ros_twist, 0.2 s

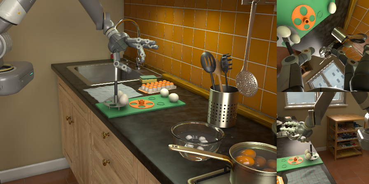R 621 147 208, 55 -53 -64, 78 6 62, 52, tips 0 -39 176, 30 124 157, 0 37 178, -30 124 157. Base. Camera 584 -1237 514, 4 95 -30, 100 -4 1

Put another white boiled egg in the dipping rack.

twist: {linear: {x: 0.116, y: 0.098, z: -0.010}, angular: {x: 0.79, y: -0.74, z: -1.13}}
gripper: {position: 0.052}
thumb: {thumb_x: 0.000, thumb_y: 0.000, thumb_z: 0.000}
index: {index_x: 0.000, index_y: 0.000, index_z: 0.000}
middle: {middle_x: 0.000, middle_y: 0.000, middle_z: 0.000}
ring: {ring_x: 0.000, ring_y: 0.000, ring_z: 0.000}
cmd_vel: {linear: {x: 0.000, y: 0.000}, angular: {z: 0.00}}
